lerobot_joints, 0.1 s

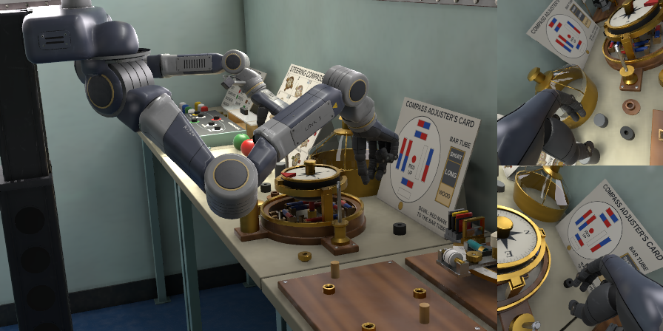R joints 49 59 -55 83 63 -80 -19, 573 -249 150, 0 -1 -100, 81 58 0, 21, tips 15 29 124, 23 65 126, 6 65 125, -10 40 66, -22 39 60. L joints 64 80 -90 92 92 -55 -20, 523 236 129, 0 -1 -100, -72 70 -1, 42, tips 15 -18 125, 24 -74 125, 7 -75 126, -10 -40 66, -22 -39 59. Torso joints 613. Base. Camera -53 -1599 588, 25 93 -26, 96 -28 -6
{"right_j1.pos": 48.8, "right_j2.pos": 59.2, "right_j3.pos": -54.9, "right_j4.pos": 82.9, "right_j5.pos": 63.0, "right_j6.pos": -80.3, "right_j7.pos": -18.9, "right_grip.pos": 22, "right_thumb_x.pos": 15.2, "right_thumb_y.pos": 28.8, "right_thumb_z.pos": 124.0, "right_index_x.pos": 23.4, "right_index_y.pos": 65.1, "right_index_z.pos": 125.8, "right_middle_x.pos": 5.9, "right_middle_y.pos": 65.3, "right_middle_z.pos": 124.9, "right_ring_x.pos": -9.8, "right_ring_y.pos": 39.9, "right_ring_z.pos": 66.2, "right_little_x.pos": -21.5, "right_little_y.pos": 38.6, "right_little_z.pos": 59.7, "left_j1.pos": 63.8, "left_j2.pos": 79.6, "left_j3.pos": -89.6, "left_j4.pos": 91.6, "left_j5.pos": 91.9, "left_j6.pos": -54.9, "left_j7.pos": -20.3, "left_grip.pos": 43, "left_thumb_x.pos": 14.9, "left_thumb_y.pos": -18.3, "left_thumb_z.pos": 124.5, "left_index_x.pos": 24.2, "left_index_y.pos": -74.5, "left_index_z.pos": 125.1, "left_middle_x.pos": 6.6, "left_middle_y.pos": -75.1, "left_middle_z.pos": 125.5, "left_ring_x.pos": -10.1, "left_ring_y.pos": -40.2, "left_ring_z.pos": 65.9, "left_little_x.pos": -21.6, "left_little_y.pos": -39.5, "left_little_z.pos": 59.3, "t1.pos": 612.9, "forward.pos": 0.0, "left.pos": 0.0, "turn_left.pos": 0.0}

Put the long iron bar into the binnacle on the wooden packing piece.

{"right_j1.pos": 48.8, "right_j2.pos": 59.1, "right_j3.pos": -54.9, "right_j4.pos": 82.9, "right_j5.pos": 63.0, "right_j6.pos": -80.3, "right_j7.pos": -18.9, "right_grip.pos": 22, "right_thumb_x.pos": 15.3, "right_thumb_y.pos": 28.8, "right_thumb_z.pos": 124.0, "right_index_x.pos": 23.3, "right_index_y.pos": 65.0, "right_index_z.pos": 125.8, "right_middle_x.pos": 5.9, "right_middle_y.pos": 65.3, "right_middle_z.pos": 124.8, "right_ring_x.pos": -9.8, "right_ring_y.pos": 39.8, "right_ring_z.pos": 66.2, "right_little_x.pos": -21.3, "right_little_y.pos": 38.6, "right_little_z.pos": 59.7, "left_j1.pos": 63.8, "left_j2.pos": 75.4, "left_j3.pos": -89.1, "left_j4.pos": 82.2, "left_j5.pos": 94.0, "left_j6.pos": -55.7, "left_j7.pos": -32.0, "left_grip.pos": 44, "left_thumb_x.pos": 14.8, "left_thumb_y.pos": -18.0, "left_thumb_z.pos": 124.5, "left_index_x.pos": 24.2, "left_index_y.pos": -74.5, "left_index_z.pos": 125.0, "left_middle_x.pos": 6.6, "left_middle_y.pos": -75.2, "left_middle_z.pos": 125.5, "left_ring_x.pos": -10.1, "left_ring_y.pos": -40.3, "left_ring_z.pos": 65.4, "left_little_x.pos": -21.4, "left_little_y.pos": -39.5, "left_little_z.pos": 59.5, "t1.pos": 613.1, "forward.pos": 0.0, "left.pos": 0.0, "turn_left.pos": 0.0}
